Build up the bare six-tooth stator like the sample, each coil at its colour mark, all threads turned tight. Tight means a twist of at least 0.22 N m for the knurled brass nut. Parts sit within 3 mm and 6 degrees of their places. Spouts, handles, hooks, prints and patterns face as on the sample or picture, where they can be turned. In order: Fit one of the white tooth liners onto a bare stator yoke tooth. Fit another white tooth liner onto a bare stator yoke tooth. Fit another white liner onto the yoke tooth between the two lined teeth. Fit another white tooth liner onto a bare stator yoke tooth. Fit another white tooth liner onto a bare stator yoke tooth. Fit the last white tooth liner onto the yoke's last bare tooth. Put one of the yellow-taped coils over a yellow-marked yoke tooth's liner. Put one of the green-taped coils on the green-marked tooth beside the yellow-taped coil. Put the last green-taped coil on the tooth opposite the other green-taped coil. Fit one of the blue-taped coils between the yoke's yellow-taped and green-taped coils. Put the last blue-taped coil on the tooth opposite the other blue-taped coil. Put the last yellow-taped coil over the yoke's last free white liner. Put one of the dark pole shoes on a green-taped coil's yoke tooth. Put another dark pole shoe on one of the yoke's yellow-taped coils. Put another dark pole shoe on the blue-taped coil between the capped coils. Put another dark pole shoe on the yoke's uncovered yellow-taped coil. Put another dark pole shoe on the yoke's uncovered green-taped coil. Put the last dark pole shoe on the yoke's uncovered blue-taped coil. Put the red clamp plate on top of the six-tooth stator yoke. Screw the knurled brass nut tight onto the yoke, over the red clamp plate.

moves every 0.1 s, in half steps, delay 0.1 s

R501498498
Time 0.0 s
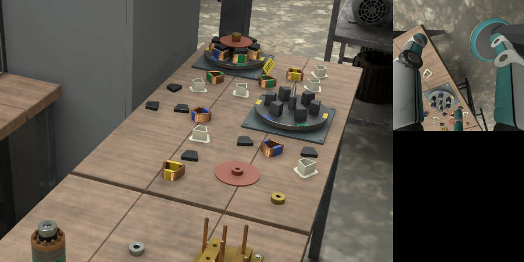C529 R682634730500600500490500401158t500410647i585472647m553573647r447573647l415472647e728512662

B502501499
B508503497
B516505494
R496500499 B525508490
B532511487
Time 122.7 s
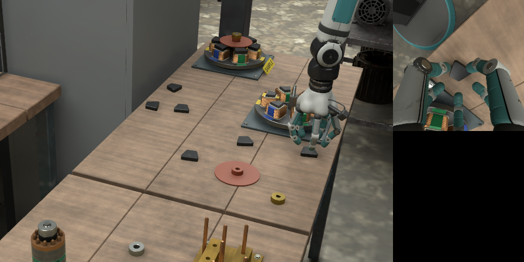C529 R591712623500600500407500538055t500464647i534489647m521529647r479529647l466489647e617550626

R503532503t500502500i498501500m499499500r501499500l502501500
R503524503i497501499m498498499r502498499l503501499
R502516501t500506498i491503497m495493497r505493497l509503497
Rt500502500i499500500m499498500r501498500l502500500
Rt500504499i495501499m497496499r503496499l505501499
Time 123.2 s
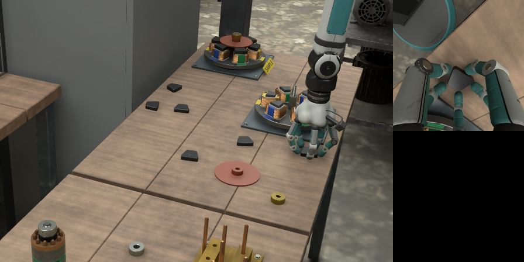C529 R591719623500600500407500538046t500468646i529491645m518525645r482525645l471491645e610556625

Rt500507498i491503497m495492497r505493497l509503497
Rt500512495i484505493m490487493r510487493l516505493
Ri486505493m491487493
R503486500r507491495
R504466501i486504493m494488494
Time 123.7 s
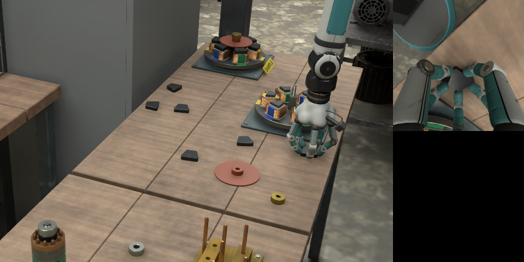C529 R591719623500600500407500538038t500472645i526492645m515523645r485521644l476492644e610556625

R503446508500498500500
R499432520500494500500
R497428540498488499500m495487494
R494430566498484499500
R491442584498484499500
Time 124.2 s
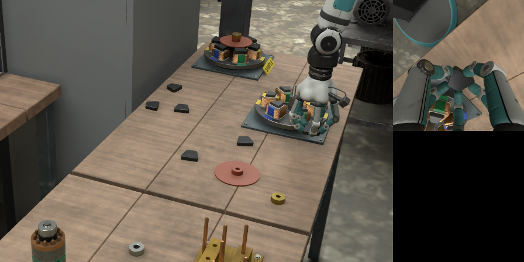C529 R591703629500600499405500532038t500472645i526492645m515522645r485521644l476492644e623545629

R490458592497484500500
R490478592497482500500
R491494587500482500500
R493508573500484500500
R495516549500488500500
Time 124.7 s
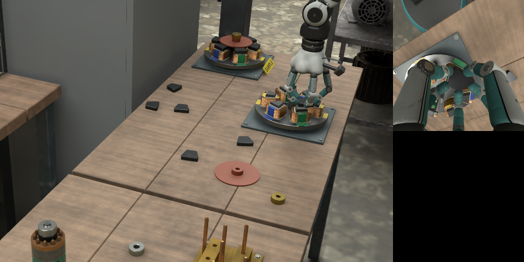C529 R588696653500600497401501516038t500472645i526492645m515522645r485521644l476492644e631541642

R499516526500492500500i485505493m496487494r505492496
R502506510
R503500503
hold
hold
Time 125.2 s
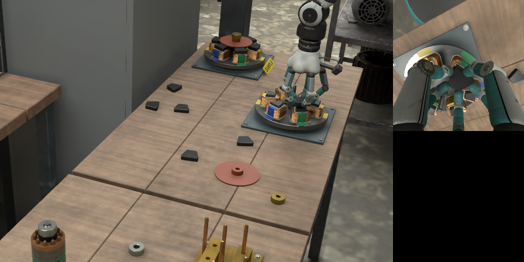C529 R587698658501600496401501511038t500472645i526492645m516522645r485521644l476492644e628544646

R501504498503500500500
R503508497
R503512497503500500500m497486494
R503512500
R504512501
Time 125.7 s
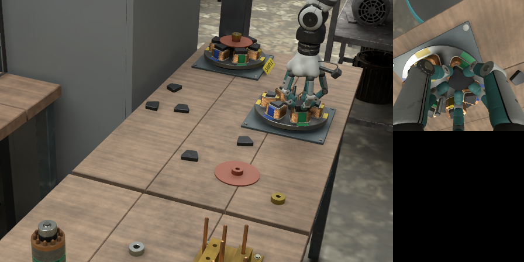C529 R587701658501600499401501511038t500472645i526492645m516522645r485521644l476492644e627545646

R503510503
R502506501
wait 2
R503500500t500505498i492503496m498493497r503496498l506502497
R503498500t500499500i499500500m500499500r500499500l501500500
Ri501500500m501500500r500501500l499500500
Rm501500500r499501500
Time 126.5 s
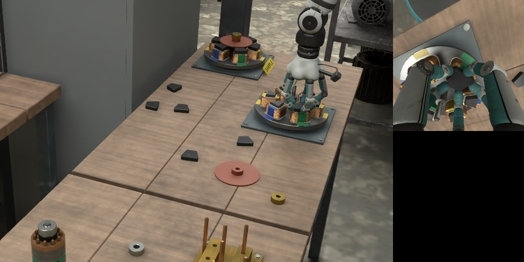C529 R587703658501600499401501511040t500470645i527491645m516523645r485521644l475492645e625546646

Rt500499500i501500500m501500500l499500500
R503494500m501501500r499501500
R503472500t500497500i503499500m502503500r498503500l497499500
R500446500t500499500i501500500m501501500r499501500l499499500
R494436495500504500500t500498500i504499500m502502500r498503501l495498500
R480438486500506500500t500498501i504499501m502502501r497504502l495499501
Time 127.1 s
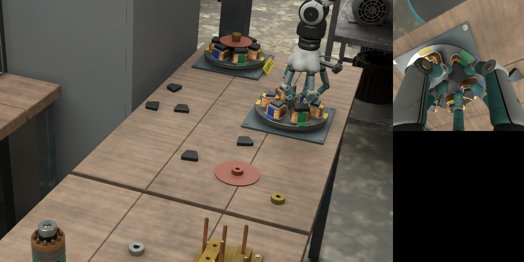C529 R587695657501600499401501511046t500467645i529490645m518525645r483524644l472491645e630543645

R457450471500508500500t500497501m502503501r497504502l495499501
R437466460500508500500r497503501l496499501
R425482452500510500500i502499500m501502501r498502501l498499501
R421492448500510500500
R419504447500510500500i501500500
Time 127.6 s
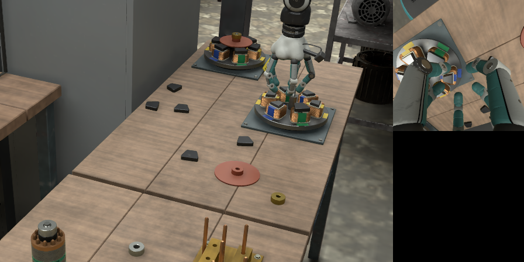C529 R571685647501600499402501520054t500465646i533489646m520528646r479528646l467489646e632541638

R422512447499510502500
R422522447499510502500
R421528448499510502500
R421532448500508503500
R424536448500510503500
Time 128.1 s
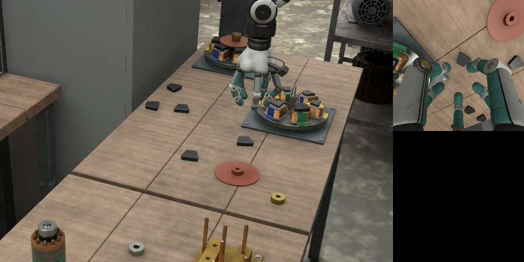C529 R548691632501600499404501529054t500465646i534489646m521529647r479528647l466489646e617550632

R424540448499510502500
R421542448499510502500
R421540448500510503500
R424538448500510503500
R427534450500510503500
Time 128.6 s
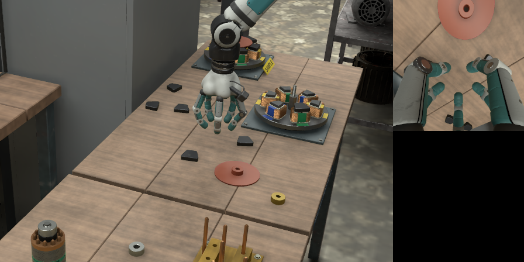C529 R526703617501600500407501538054t500465646i534489646m521529647r479528647l466489646e601567625

R433532456499510502500
R451524468499508502500
R472518481500506503500
R489508491
hold
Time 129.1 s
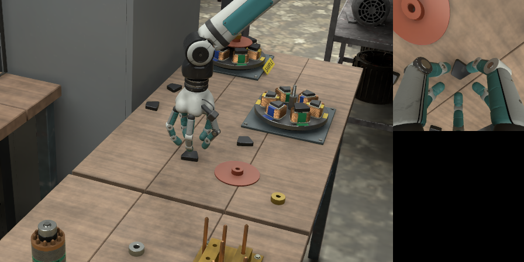C529 R512710608500600500411500545054t500465646i534489646m521529647r479528647l466489646e592584619

R503496503500500500500
hold
hold
R502512501
R502526501
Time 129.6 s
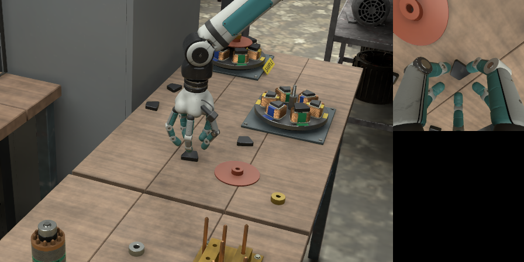C529 R512710608500600500411500545054t500465646i534489646m521529647r479528647l466489646e591584619

R502532501
R502530501t500501500i499500500m499498500r501499500l501501500
R503526503t500500501i499500500m499499500
R503516503t500504499i495502498m496495498r504495498l505502498
Rt500501500i499500500m499499500r501499500l501500500
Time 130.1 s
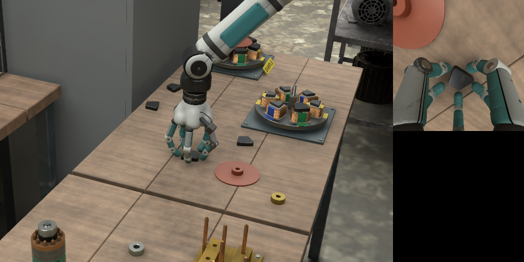C529 R511719608500600500411500545053t500465647i533489646m520528647r480528646l467490646e589590619

hold
Rt500504499i495501499m497496499r503496499l505501499
Rt500509496i488504495m493490495r508490495l512504495
R502498501t500513495i483506493m490486493r511486493l517506493
R503484500r508489494
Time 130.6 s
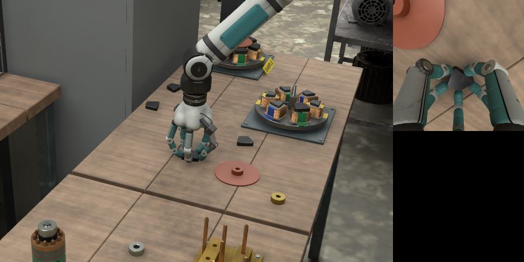C529 R512719608500600500411500545039t500470645i526491644m516523645r485521644l475492644e589590619

R504468501r506491496l510503496
R509456508499508502500
R516450519500520500500m495488495
R525450532500530500500i488503495
R538452545500534500500l509504496
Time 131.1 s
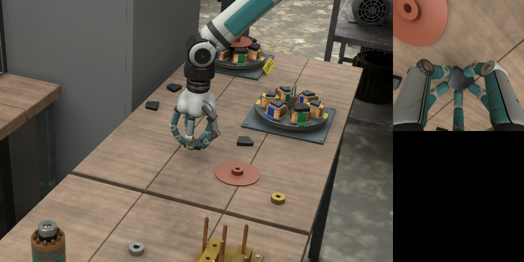C529 R514710610500600500416500554037t500472645i527492644m514522644r485520644l476492644e592583620

R545454552500536500500
R547456556500536500500
R549460557500536500500
R549464557500538500500
R549466557500538500500m496488495r505493496
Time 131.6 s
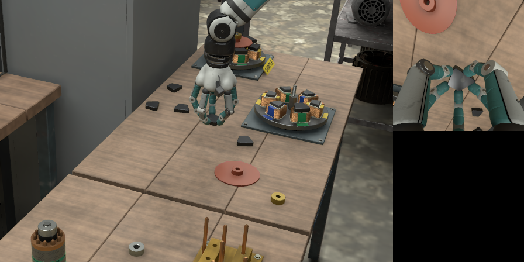C529 R526699625499600500439499579037t500471645i527491644m515522645r486520644l476492644e600568627

R547468556500536500500
R547470556502536501500
R549474557500536500500
R549478557500536500500
R549482557500536500500i487504494m496487494l509503496
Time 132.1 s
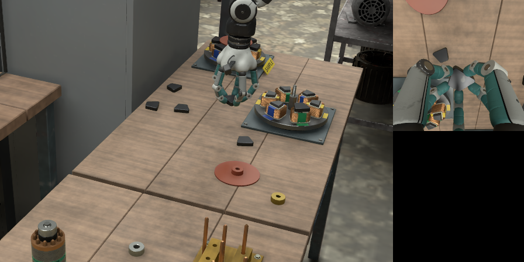C529 R538691640499600500471499596037t500472645i527491644m515522645r486520644l476492644e610556635

R549486557500536500500
R547490556500536500500
R547494556499538502500
R549498557499538502500
R549502557502536501500
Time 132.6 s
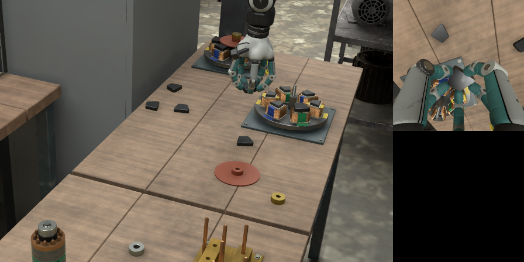C529 R551689656498600500506500600037t500471645i527491644m516522645r486520644l476492644e618550641

R549506557500536500500
R547510556500536500500
R547516556500536500500
R545522555500536500500
R542526549500536500500
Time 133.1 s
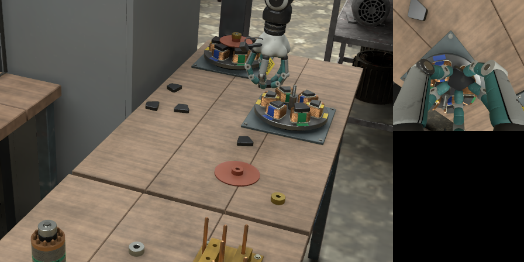C529 R564692671498600500540501592037t500471645i527491644m516522645r486520644l476492644e623548649

R531526534502530501500
R520524520502522501500
R509514511500514500500
Ri486505493m497487494r504493496l508502496
hold
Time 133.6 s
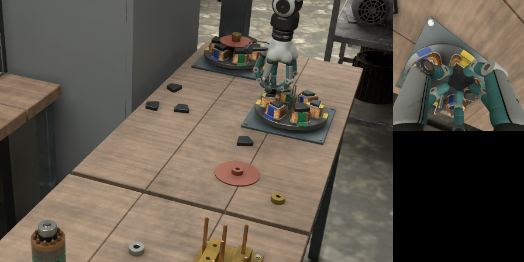C529 R569699678498600501559501581037t500471645i527491644m516522645r486520644l476492644e622550654

hold
hold
R502504501499500502500
R502508501497502500500
R502512501
R502514501
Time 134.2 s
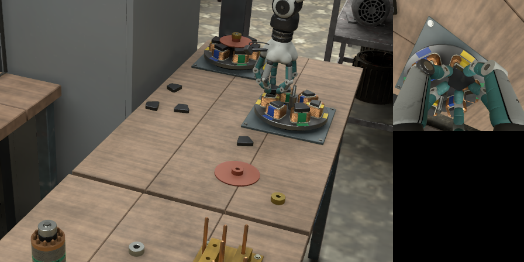C529 R569700678497600500560501580037t500471645i527491644m516521645r486520644l476492644e621551655

R503514500
R503510500t501509496m497487494r503494497l508502497
R503504500
hold
hold
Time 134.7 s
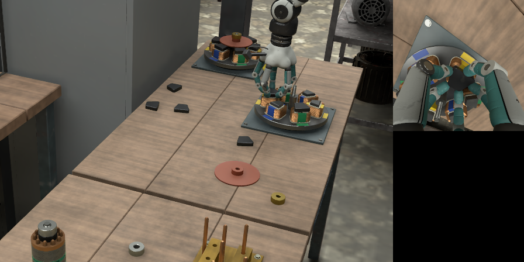C529 R569703678498600500560502580037t500471645i527491644m516521644r486520644l476491644e619553656

Rt500507497i489504495m497491496r502495498l506502497
R503498500t500502499i496501498m499496499r501498499l502501499
Rt500499500i501500500m501500500r500501500l499500500
Rm501500500
Rt500499500m501500500r499501500l499500500
R502494501i501500500m501500500
R502470501t500497500i502499500m502502500r498502500l497499500
R500446500t500499500i501500500m501501500r499501500l499499500
R490438499499496502500t500498500i502499500m502503500r497504501l496499501
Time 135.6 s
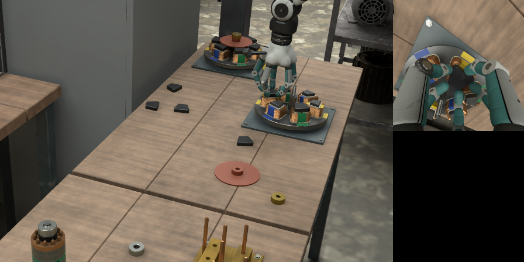C529 R569700678498600500560502580042t500469645i529490645m517523645r485522644l474491644e620552655

R476444500500490500500t500498501i502499501m502504501r496505502l495499502
R450458500501482498500i503499501m503504501r496505502l494499502
R428476499501480498500t500498501m502503501
R415494498500478500500i502500501r498502501l497499501
R409508499500478500500i502500501
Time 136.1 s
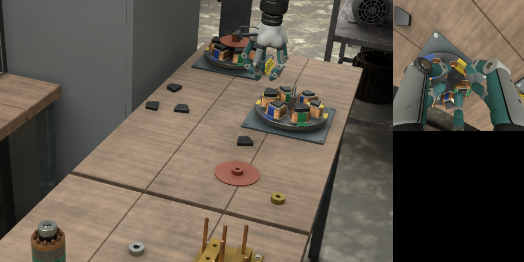C529 R558688678498600500550501586052t500466646i532489645m520528646r480527646l468490646e622549652

R408520497500480500500
R408528497500478500500t500499500r499501500l499500500
R409536499500478500500
R409542499500480500500
R409544499502480501500
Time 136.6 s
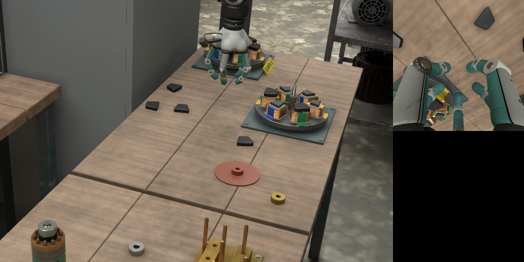C529 R532694677499600500531501595054t500464646i534489646m521528646r479529646l466489646e606565653

R410544497502478501500
R413542497500478500500
R422538499500480500500
R443532499500482503500
R466524500500486503500
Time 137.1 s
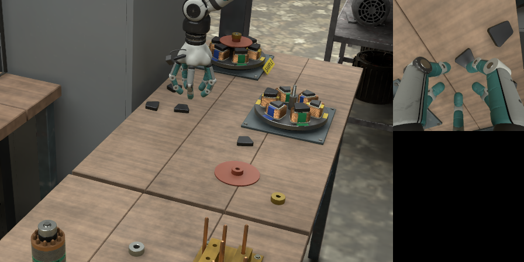C529 R508707677501600500512500599055t500464646i534489646m521528646r479529646l466489646e591590653

R486510501
hold
hold
hold
R503512503
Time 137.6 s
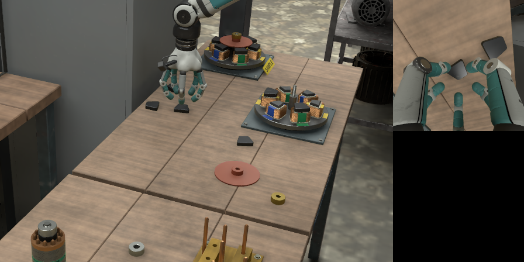C529 R503710676500600500505500600055t500464646i534489646m521528646r479529646l466489646e589597653

R503526503
R502534501
R502530501t500501500i499500500m500500501r501499500l501500500
R503524500t500500501m500500501r501500500
R503514500t500504499i494502498m497495498r504495498l506502498
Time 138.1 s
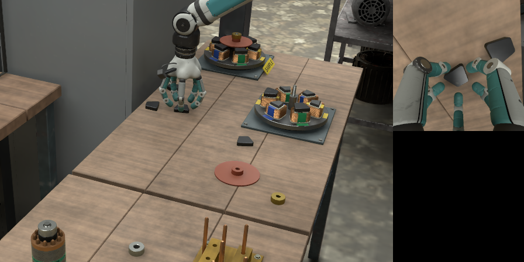C529 R503717676500600500506500600055t500464646i534489646m521528646r479529646l466489646e588602654

R503506500t500501500i499500500m499499500r500499500l501500500
Rt500501500i499500500m499498500r500499500l501500500
R503498503t500505498i494502498m495494498r504495498l506502498
Rt500511496i487505495m491488494r509489495l514505495
Rt500513495i484506493m489486492r510486493l516505493
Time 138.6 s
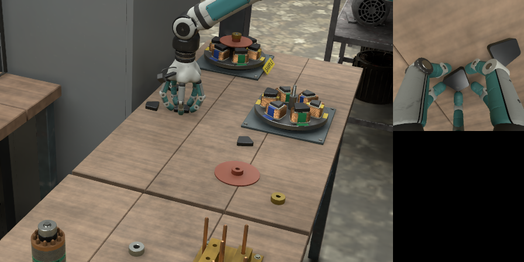C529 R503719676500600500506500600048t500467646i530490646m518525646r481526646l470490646e587604654

R503498500i487504494m493490494r507490495
Ri487502495l513503494
R503496500m494491496
R502484501t500509497r505493497
R504468501i488501495l513502495
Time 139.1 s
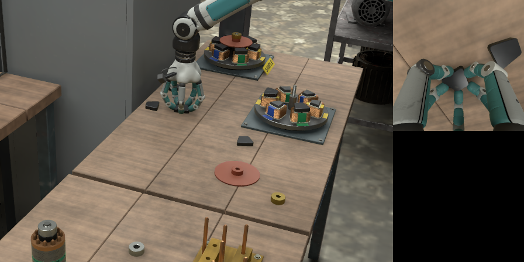C529 R503719676500600500506500600035t500472644i526493644m514520643r486520643l474493644e587604654

R516456500500506500500
R532450496499514502500
R556448490499522502500
R580450487500528500500
R595452484498528499500
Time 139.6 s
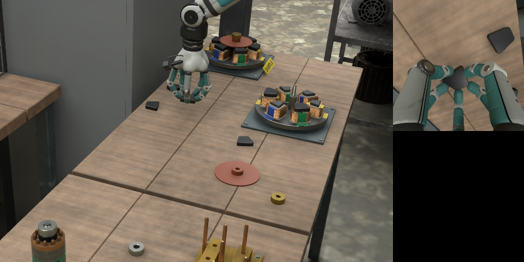C529 R509708675499600500515500599035t500472645i526493644m514520644r486520644l474493645e592588653

R599456482497528500500i488500495r505493496l513501494
R602460482497528500500
R602464482498528499500
R602470482498528499500
R602476482498528499500t500510495i487500495m494493496l514500494
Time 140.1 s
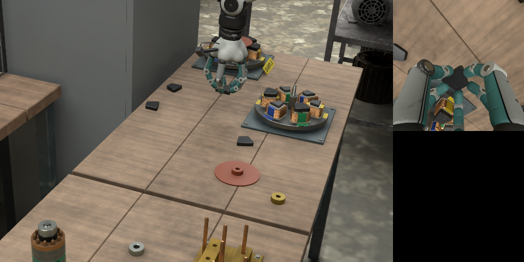C529 R536697670498600499541502591035t500471645i526493644m514519644r486520643l474493645e607562650

R601484483498528499500
R599492482498528499500
R596502482497528500500
R587512485497526500500
R564520489498522499500
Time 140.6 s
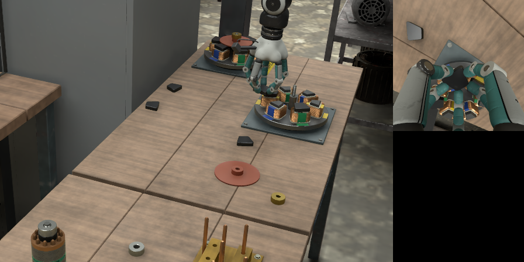C529 R563694665497600498564503576035t500472645i526492645m514519644r486520643l474492645e621549647

R539522494498518499500
R518514497500510500500t500511495i487499494r505494497l514500494
hold
hold
R503496503498500499500
